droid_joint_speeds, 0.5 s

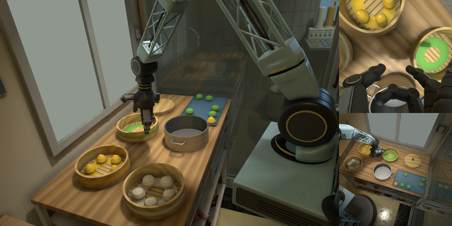R joints -7 28 -9 114 14 33 27, 677 8 136, 10 6 -99, 76 -64 4, 53, tips 0 -38 176, 30 128 154, 0 38 178, -30 -25 119. Torso joints 486. Camera 11 672 654, 55 -70 -45, -81 -58 -8

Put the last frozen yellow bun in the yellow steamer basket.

[0.43, -0.09, 0.04, 0.15, 0.02, -0.02, -0.52, 0.65, 0.000, 0.000, 0.000, 0.000, 0.000, 0.000, 0.000, 0.000, 0.000, 0.000, 0.000, 0.000, 0.000]
